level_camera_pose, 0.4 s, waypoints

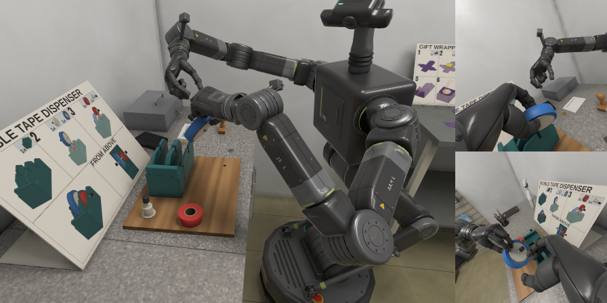R -101 274 773, 65 57 -50, -70 19 -68, 35, tips 15 22 125, 24 72 126, 6 72 125, -10 41 64, -22 40 57. L -53 304 655, -28 79 55, 70 55 -44, 22, tips 16 -27 124, 23 -63 125, 6 -65 125, -10 -42 57, -22 -42 51. Base. Camera 513, 0 53 85, 100 -1 0
R475569443565557450430519432035t500500500i500500500m500500500r500500500l500500500 L487576414472579555570555456022t500500500i500500500m500500500r500500500l500500500 B500500500

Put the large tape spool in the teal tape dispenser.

R476566463564558449429520432035r500499502l501500502 L473573418481588544588535467008t501481494i499509497m499510496r500501501l501501501
